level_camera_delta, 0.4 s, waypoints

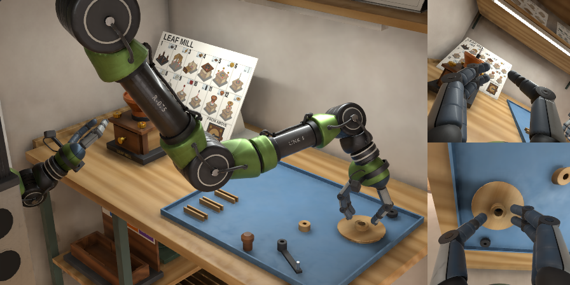R 323 828 1303, -5 100 3, -87 -6 49, 40, tips 0 -29 145, 12 28 146, -12 29 147. L -316 702 1562, 56 -37 74, 60 -45 -67, 30, tips 0 24 145, 12 -23 146, -12 -23 146. Base. Camera 880, -1 44 90, 100 3 0

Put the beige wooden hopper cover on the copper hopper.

R503513501499499500499t500500500i500500500m500499500 L500500500500500500499t500500500i500500500m500500500 B500500500
